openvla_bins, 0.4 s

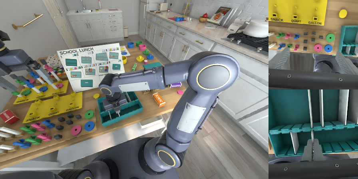R -98 126 529, 0 65 76, 91 -31 27, 2. L -396 -20 345, 0 66 75, 95 -24 21, 110. Base. Head -19 49. Camera 544, 0 -66 -75

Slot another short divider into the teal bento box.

128 137 139 128 128 128 1 128 128 128 128 128 128 255 128 128 128 128 128
